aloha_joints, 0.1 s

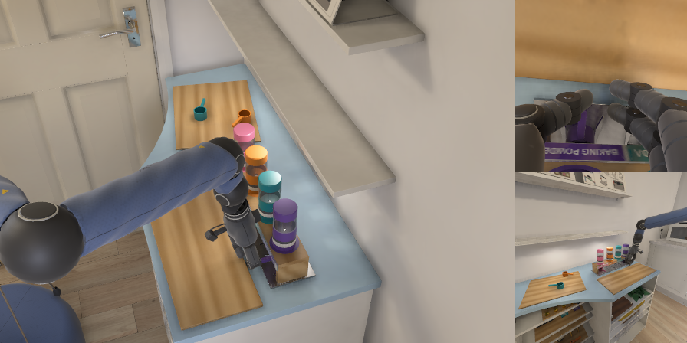R joints 111 67 -124 103 -64 2 38, 735 -538 41, 16 6 -99, 5 100 7, 17, tips 0 -21 177, 15 19 178, -15 19 178. Torso joints 640. Camera 363 -1403 1152, 31 68 -66, 90 -43 -1
[1.941, 1.173, -2.173, 1.798, -1.121, 0.029, 0.656, 0.11, 0.000, -0.021, 0.177, 0.015, 0.019, 0.178, -0.015, 0.019, 0.178, 0.640]

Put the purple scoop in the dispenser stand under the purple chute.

[1.941, 1.175, -2.172, 1.803, -1.123, 0.028, 0.657, 0.11, 0.000, -0.021, 0.177, 0.015, 0.019, 0.178, -0.015, 0.019, 0.178, 0.640]
